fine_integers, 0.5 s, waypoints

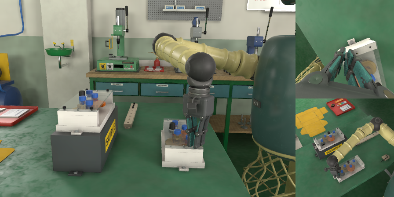R 540 286 944, -1 0 -100, 69 -73 -1, 9. Base. Camera 761 1029 1271, -9 -97 -25, -100 8 2
54008,28580,94397,-29161,-11629,130,884,0,0,0

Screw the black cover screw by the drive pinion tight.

54200,27713,94471,-31179,3971,74,4,-6,2,2
